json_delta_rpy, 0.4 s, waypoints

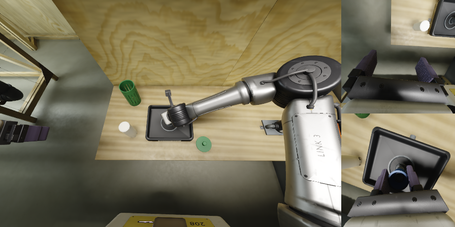R 454 16 169, 37 24 -90, 50 -86 -2, 41. L 291 407 407, 23 -4 -97, -9 -100 2, 94. Base. Head 2 66. Camera 219 2 714, 41 1 -91, 3 -100 0

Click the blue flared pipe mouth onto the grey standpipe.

{"right": {"position": {"x": -0.1, "y": -0.1, "z": -7.9}, "grip": 0.30}, "left": {"position": {"x": 0.0, "y": -0.1, "z": -0.1}}}
